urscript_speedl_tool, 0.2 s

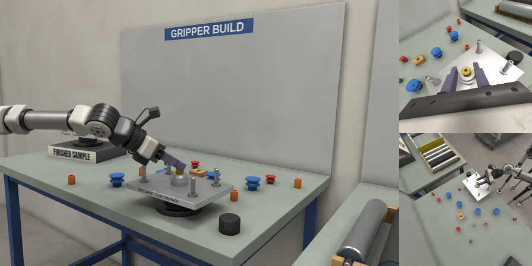R -55 213 809, 77 54 34, 40 0 -92, 36. Base. Camera 335, 0 16 99, 100 -2 0

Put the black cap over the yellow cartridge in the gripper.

speedl(in_tool([0.072, 0.017, -0.051, 0.20, -0.24, -0.14]), a=5)
rq_move(171)
set_base([0.000, 0.000, 0.00])
